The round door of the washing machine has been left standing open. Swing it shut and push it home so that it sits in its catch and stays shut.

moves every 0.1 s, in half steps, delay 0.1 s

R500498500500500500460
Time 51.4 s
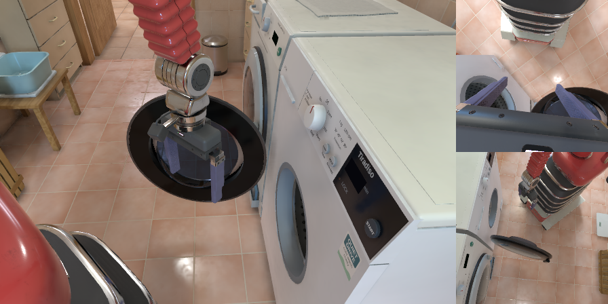C541 R483625366500600501425500566128

R495492511500498500460
R488484530500494500460
R482476551501488498500
R476470566503486499500
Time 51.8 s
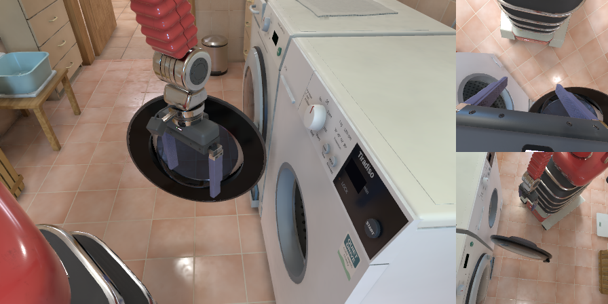C541 R481624370501600500423500564127

R473464578503484499460
R470462588503482499460
R466460597503482499460
R464458600504482500460
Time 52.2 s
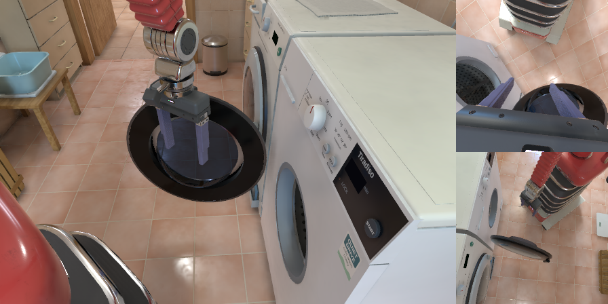C541 R476617387502600502416500554091

R463458602505482498460
R462460604505484498460
R462464604505486498460
R464466605507486499460
